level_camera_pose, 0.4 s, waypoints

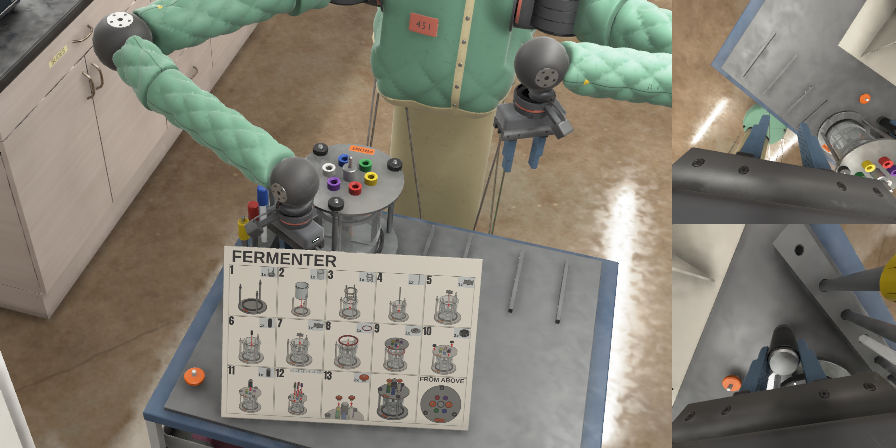R -49 1232 1205, 0 100 0, -69 0 73, 37. L 356 1015 1260, 0 100 0, -98 0 -22, 40. Base. Camera 1304, 2 68 73, 100 -2 0
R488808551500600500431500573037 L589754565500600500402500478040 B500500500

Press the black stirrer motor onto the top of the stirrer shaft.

R488806551500600500431500573000
